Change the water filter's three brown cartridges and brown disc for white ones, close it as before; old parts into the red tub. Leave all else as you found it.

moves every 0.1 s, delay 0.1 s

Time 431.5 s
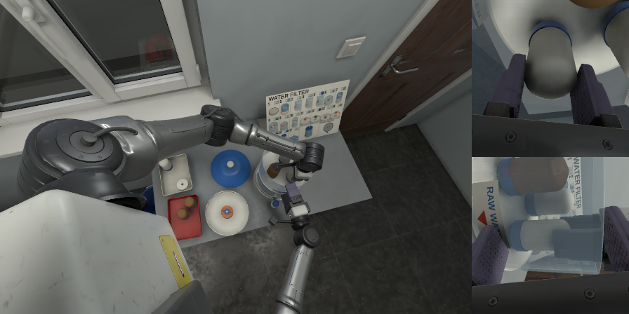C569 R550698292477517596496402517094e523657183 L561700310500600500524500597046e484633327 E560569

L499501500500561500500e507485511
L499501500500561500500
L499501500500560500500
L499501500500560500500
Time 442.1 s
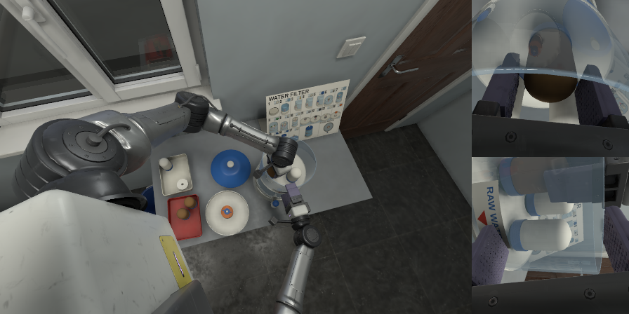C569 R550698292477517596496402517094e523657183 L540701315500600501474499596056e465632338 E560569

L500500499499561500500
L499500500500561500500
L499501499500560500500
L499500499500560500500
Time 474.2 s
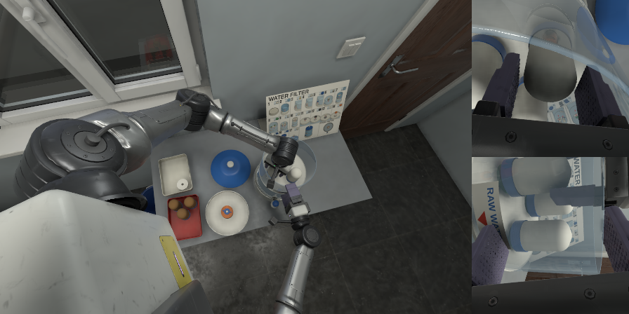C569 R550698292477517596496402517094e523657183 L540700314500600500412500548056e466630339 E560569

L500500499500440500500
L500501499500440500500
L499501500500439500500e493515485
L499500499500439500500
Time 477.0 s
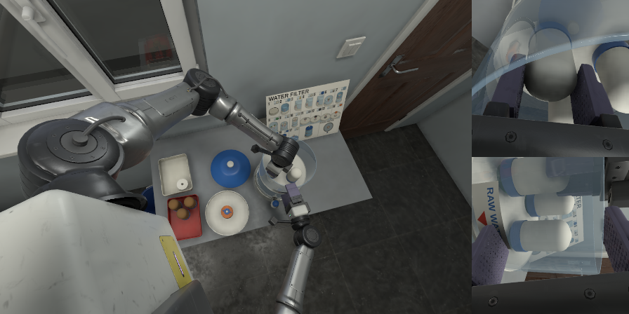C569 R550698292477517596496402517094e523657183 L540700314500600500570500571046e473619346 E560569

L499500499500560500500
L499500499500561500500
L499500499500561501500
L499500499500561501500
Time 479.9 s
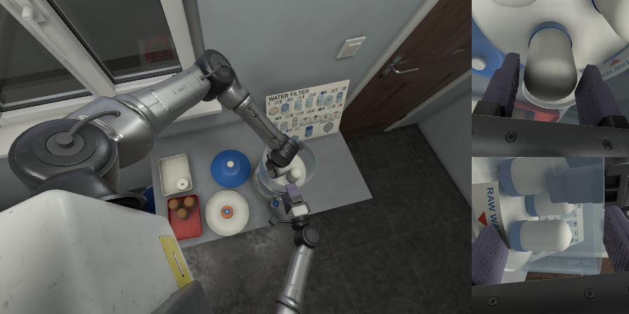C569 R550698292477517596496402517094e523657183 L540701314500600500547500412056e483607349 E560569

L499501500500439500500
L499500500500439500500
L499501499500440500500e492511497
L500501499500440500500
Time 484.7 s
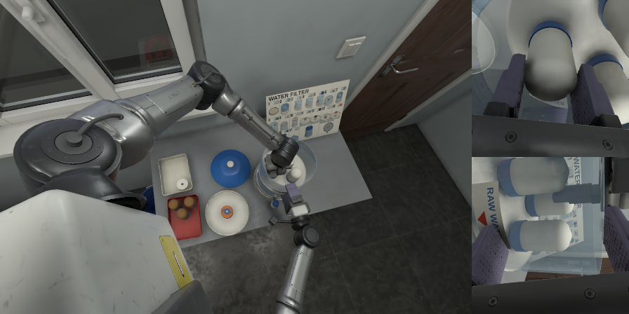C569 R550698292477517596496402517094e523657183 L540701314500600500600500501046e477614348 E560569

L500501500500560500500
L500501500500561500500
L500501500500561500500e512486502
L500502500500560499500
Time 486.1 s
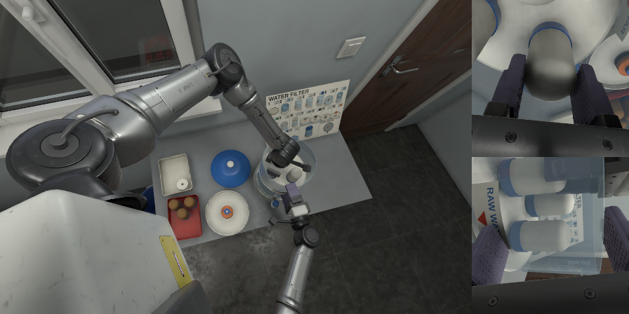C569 R550698292477517596496402517094e523657183 L540701314500600500450500413046e488601348 E560569

hold
hold
hold
R500504497 L500498500
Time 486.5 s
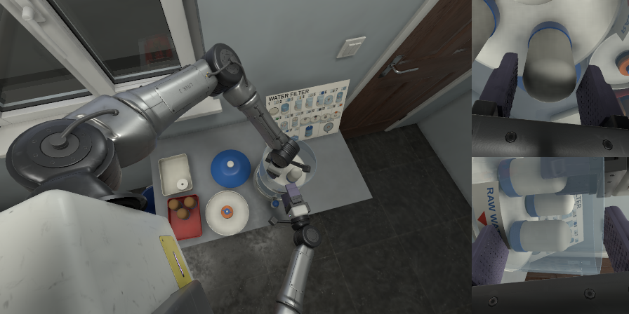C569 R550698292477517596496402517094e523657183 L540701314500600500449500414060e488602348 E560569

R501497497 L500489500500499500500
R503488494 L500477499500496500500
R506479485 L500462499500493500500e495476512
R507476476 L497453498500491500500e491471515
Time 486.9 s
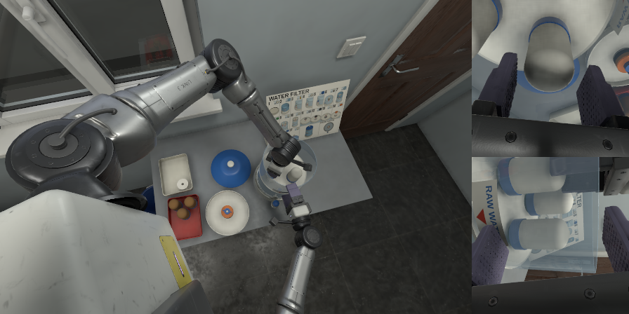C569 R550695291478519596496402518094e524657180 L540696314500600500451500413060e488599350 E560569

R506480475 L485459487500490500500e487477514
R504486480 L471472476500489500500
R501493490 L461486469500489500500
R500498497 L457496466500490500500
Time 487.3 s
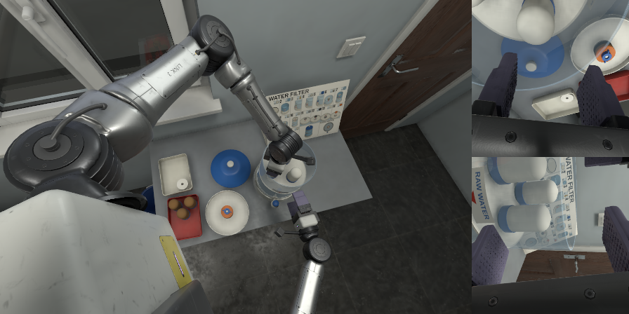C569 R553687282478519596495402519094e526657168 L534680309500600500464500407060e483590356 E560569

L456504465499491501500
R500500500 L458510466499490501500
L463523471500490500500
L468536476500490500500
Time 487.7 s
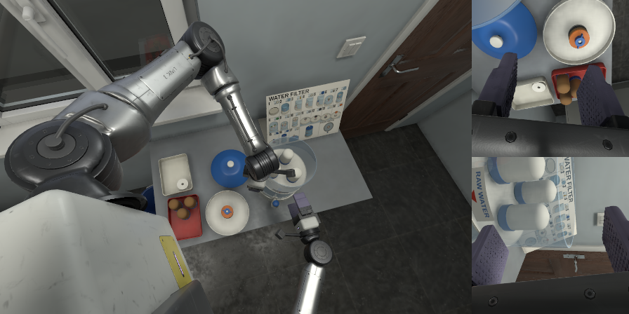C569 R553686281478519596495402519094e526657167 L515680295500600500479500402060e477596356 E560569

L472544480500490500500
L475547483500491500500
L476548484500491500500
L477548485500491500500
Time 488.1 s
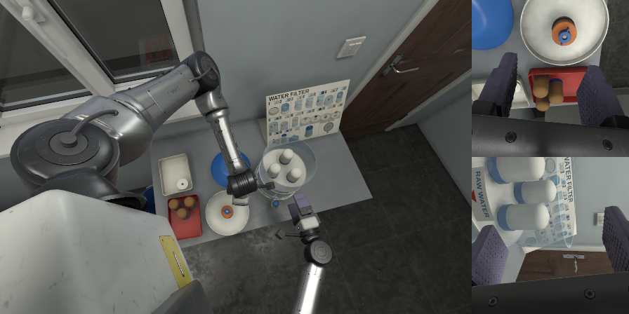C569 R553686281478519596495402519094e526657167 L503698286500600500493500400060e473611351 E560569

L477549485500491500500
L477549485500491500500
L481550487500492500500
L487549491500494500500
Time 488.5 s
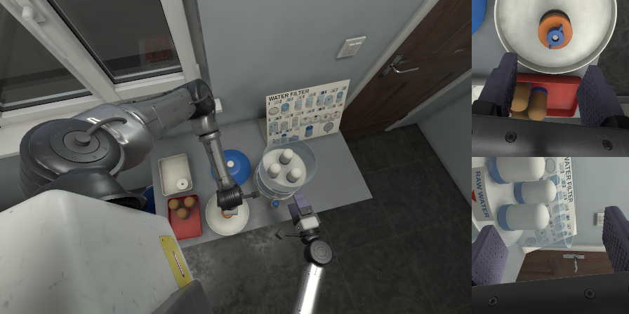C569 R553686281478519596495402519094e526657167 L493719280500600500507500400060e468626342 E560569

L494540496
L498529499
L500515501
hold
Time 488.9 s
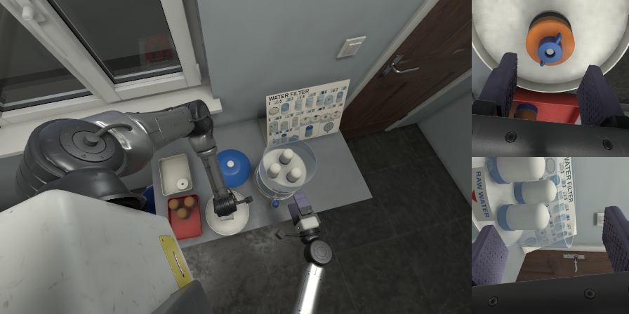C569 R553686281478519596495402519094e526657167 L489736277500600500512500401060e466635333 E560569

hold
L500500500
hold
L500505500
L500514500499499499500
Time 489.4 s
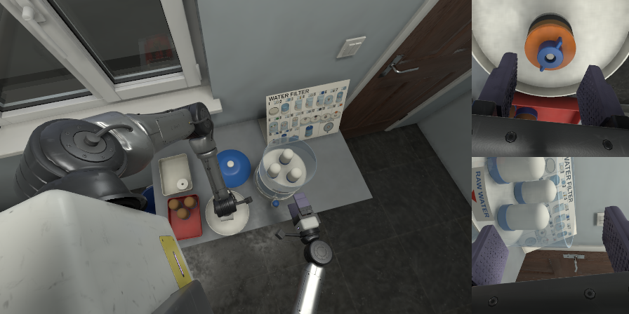C569 R553687281478519596495402519094e526657167 L489738277500600500512500401060e466636333 E560569

L500521500
L500522500
L500516500
L500507500
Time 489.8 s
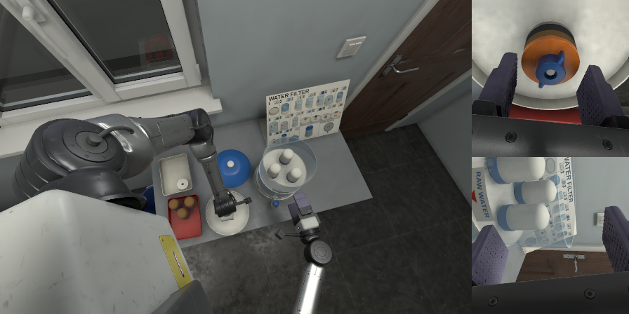C569 R553687281478519596496402519094e526657167 L489745277501600499513499401060e466639329 E560569

hold
hold
L500500500500500500460
L500500500500500500460
L500500500500500500460
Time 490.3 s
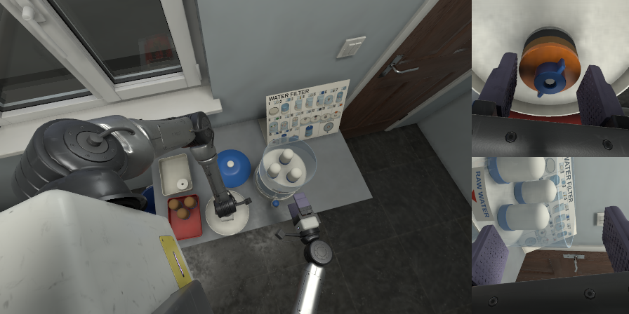C569 R553687281478519596495402519094e526657167 L489747277501600499513499401060e466640327 E560569

hold
L500500500500500500466
hold
hold
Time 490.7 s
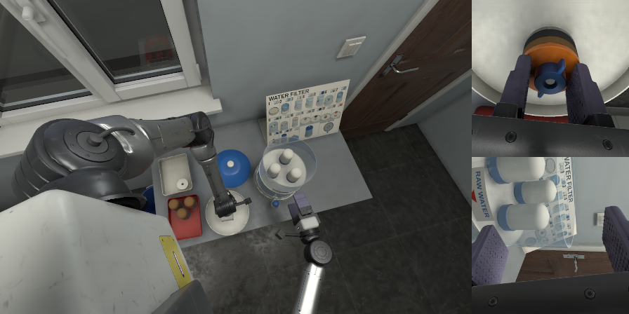C569 R553687281478519596495402519094e526657167 L489747277501600499513499401032e466640327 E560569

hold
L500495500
L500485500
L501470501
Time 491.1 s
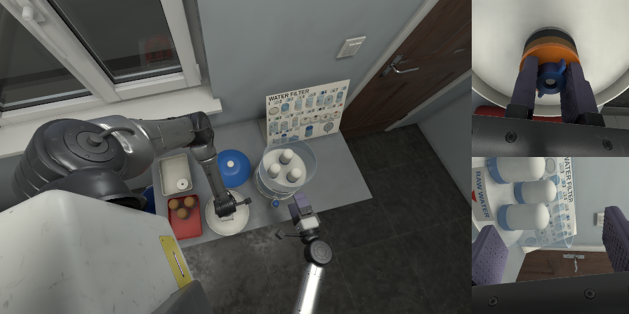C569 R553687281478519596495402519094e526657167 L489747277501600500513499401025e466640328 E560569

L502456502
L505448503500501500500
L508447505500502500500
L510447507500503500500
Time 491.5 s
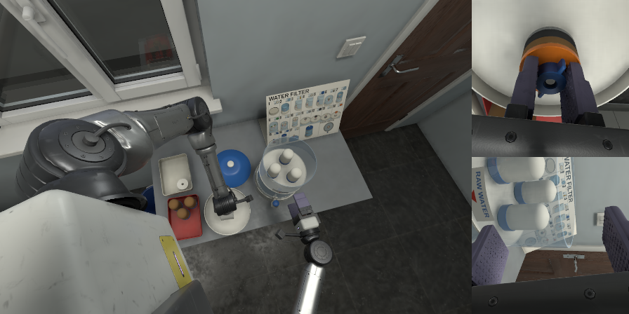C569 R553686281478519596495402519094e526657167 L490730278501600500512500401025e466632337 E560569

L511447507500503500500
L511448507500503500500
L512448507500503500500
L512448508500503500500
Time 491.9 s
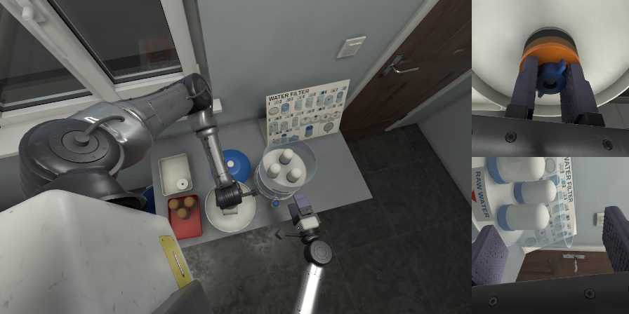C569 R553687281478519596495402519094e526657167 L494707281501600500508500400025e467620347 E560569

L512447508500503500500
L511448507500503501500
L511448507500503500500
L514450509500503500500
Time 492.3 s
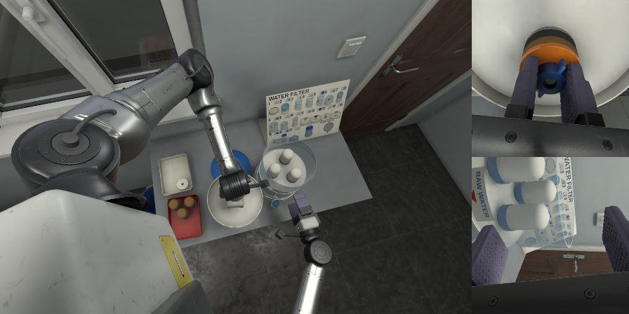C569 R553687281478519596496402519094e526657167 L499684284500600500503500400025e469608354 E560569

L519455513500504500500
L529467519500504500500
L538484525500503500500
L544496529500503500500e511481502
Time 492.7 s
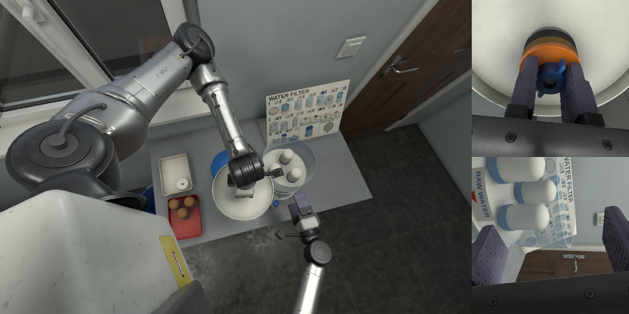C569 R553687281478519596496402519094e526657167 L507666289500600500498500400025e472595359 E560569

L546499530500503499500e513485499
L546499530500503499500e513488498
L545499530500503500500
L545499530501503500500
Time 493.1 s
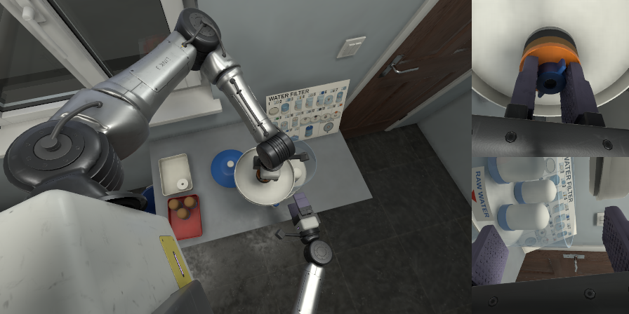C569 R553687281478519596495402519094e526657167 L527665302500600499493499400025e477588359 E560569

L546499530501503499500
L541501527
L533506523500502499500
L522511515
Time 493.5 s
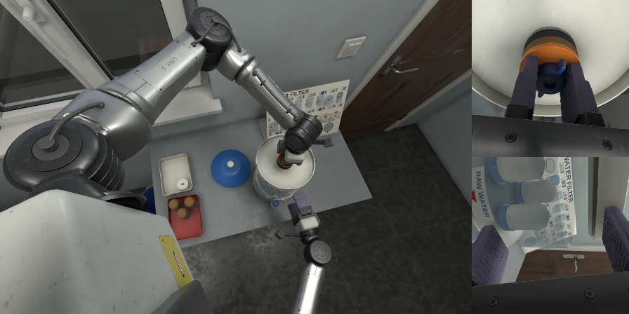C569 R553687281478519596495402519094e526657167 L546665314500600500489500401025e484587356 E560569

L511516507
L503515502
hold
hold
